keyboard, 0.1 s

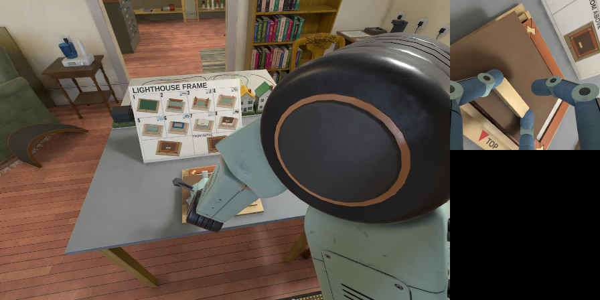R -66 571 374, -11 70 70, 83 -33 46, 45, tips 0 -37 147, 15 9 141, -31 21 146. Base. Camera 659, 0 72 69, 100 0 0

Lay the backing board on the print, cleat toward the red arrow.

> d4 f1 w3 x15
